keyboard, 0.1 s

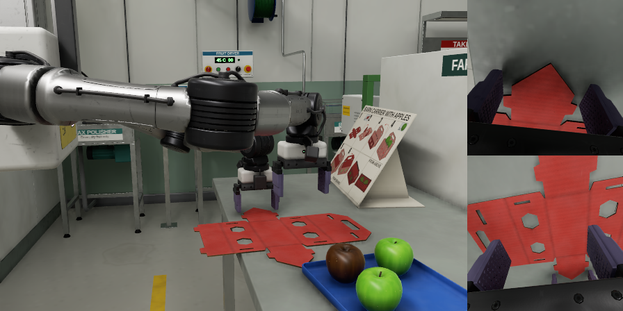R 145 234 864, 0 100 0, -98 0 -21, 94. L 58 338 1077, 0 100 0, 98 0 20, 94. Base. Camera 1209, 0 18 98, 100 2 0

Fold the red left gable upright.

L> f3
